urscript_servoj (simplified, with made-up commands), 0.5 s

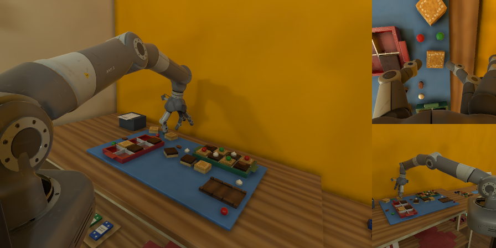R joints 15 68 -23 42 7 82 -9, 797 -264 75, 14 9 -99, 67 -74 2, 58, tips 0 -42 176, 30 124 157, 0 40 178, -30 124 157. Torso joints 710. Base. Camera -200 -232 437, 94 -10 -32, -8 -99 9
servoj([0.2531, 1.1866, -0.3950, 0.7274, 0.1305, 1.4294, -0.1503])
rq_move(158)
set_thumb([0.000, -0.042, 0.176])
set_index([0.030, 0.124, 0.157])
set_middle([0.000, 0.040, 0.178])
set_ring([-0.030, 0.124, 0.157])
set_torso([0.710])
set_base([0.000, 0.000, 0.0000])

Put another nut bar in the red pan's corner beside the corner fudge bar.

servoj([0.2609, 1.2080, -0.3910, 0.7031, 0.1380, 1.4181, -0.1461])
rq_move(157)
set_base([0.000, 0.000, 0.0001])
